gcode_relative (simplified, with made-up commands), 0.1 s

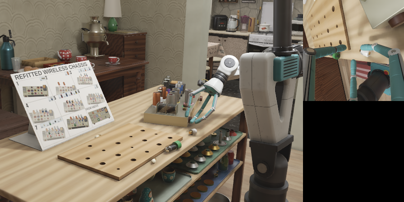R 408 -126 67, 12 69 -71, -55 -55 -63, 40, tips 0 -26 200, 23 13 200, -23 13 200. Base. Camera -410 1047 548, 64 -72 -28, -74 -67 3

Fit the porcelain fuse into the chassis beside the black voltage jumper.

G91 G1 X-0.9 Y-0.4 Z0.6 A1.9 B-2.8 C2.0 S39.9
